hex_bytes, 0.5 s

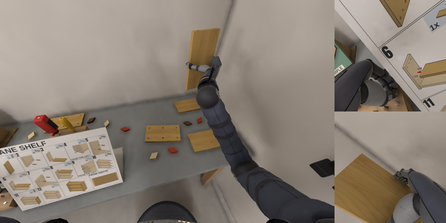R 142 235 516, -42 0 91, 91 0 42, 96, tips 15 -10 121, 21 119 116, 3 120 116, -13 119 115, -28 112 97. L -694 622 116, 0 100 0, 33 0 -94, 0, tips 15 -41 125, 24 -56 126, 6 -52 125, -10 -40 64, -22 -39 58. Base. Head 0 47. Camera 674, 0 73 68, 100 0 0

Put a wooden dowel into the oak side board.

8008008008008008000007F38017F58008008008008008008017F780C800800800800800800800800800FFF80080080080080080080080080080080080080C7FD7FD800800800800800
